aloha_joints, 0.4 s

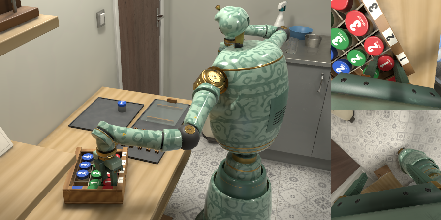R joints 123 86 -102 135 -122 119 -76, 341 -353 990, 0 0 -100, -100 8 0, 110. L joints 132 120 -103 75 116 -126 -95, 162 744 911, 0 -1 -100, -100 9 0, 43. Torso joints 270. Base. Camera -695 1463 1820, 56 -68 -48, -77 -64 1
[2.299, 2.087, -1.790, 1.315, 2.025, -2.198, -1.659, 0.39, 2.148, 1.506, -1.779, 2.362, -2.124, 2.073, -1.334, 1.00, 0.270, 0.000, 0.000, 0.000]

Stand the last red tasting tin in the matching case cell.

[2.301, 2.088, -1.794, 1.314, 2.021, -2.191, -1.664, 0.53, 2.148, 1.507, -1.778, 2.362, -2.124, 2.073, -1.334, 1.00, 0.270, 0.000, 0.000, 0.000]
